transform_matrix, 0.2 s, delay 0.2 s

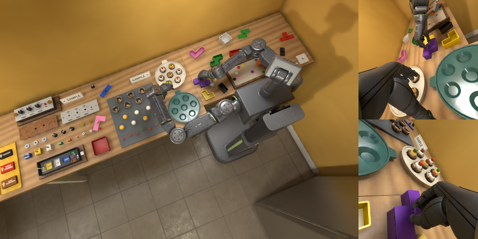R 400 195 871, 4 0 -100, 72 69 3, 7, tips 12 29 105, 18 49 105, 4 49 106, -7 27 56, -16 28 53. L 353 470 972, 0 0 -100, -50 87 0, 81, tips 13 10 103, 18 -89 104, 3 -90 105, -11 -90 102, -24 -88 86. Base. Camera -194 542 2175, 28 -6 -96, -37 -93 -5
right matrix: -0.693 0.720 0.039 0.400 0.720 0.694 -0.003 0.195 -0.030 0.026 -0.999 0.871; gripper: 0.007; thumb: 0.012 0.029 0.105; index: 0.018 0.049 0.105; middle: 0.004 0.049 0.106; ring: -0.007 0.027 0.056; little: -0.016 0.028 0.053
left matrix: -0.866 -0.500 0.000 0.353 -0.500 0.866 -0.002 0.470 0.001 -0.002 -1.000 0.972; gripper: 0.081; thumb: 0.013 0.010 0.103; index: 0.018 -0.089 0.104; middle: 0.003 -0.090 0.105; ring: -0.011 -0.090 0.102; little: -0.024 -0.088 0.086
base: 0.000 0.000 0.000

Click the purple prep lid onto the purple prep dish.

right matrix: -0.694 0.719 0.041 0.399 0.720 0.694 -0.003 0.195 -0.031 0.027 -0.999 0.863; gripper: 0.000; thumb: 0.012 0.036 0.102; index: 0.017 0.044 0.104; middle: 0.004 0.046 0.104; ring: -0.008 0.027 0.056
left matrix: -0.866 -0.500 0.000 0.352 -0.500 0.866 -0.001 0.470 0.001 -0.001 -1.000 0.972
base: 0.000 0.000 -0.001
